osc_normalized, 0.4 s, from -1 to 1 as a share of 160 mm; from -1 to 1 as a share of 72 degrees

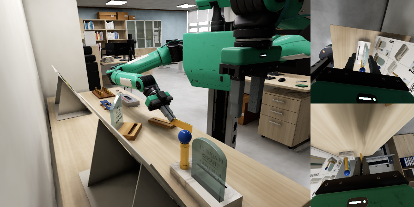R 526 19 100, 18 80 -57, -97 23 1, 3. L 737 344 269, 1 0 -100, 91 -41 1, 40. Camera 1143 442 411, -73 -60 -31, -62 78 -4

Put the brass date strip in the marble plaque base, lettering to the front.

[0.291, 0.509, -0.031, 0.001, -0.001, -0.076, 1.00, 0.000, 0.002, 0.000, 0.000, 0.000, 0.000, 0.28]
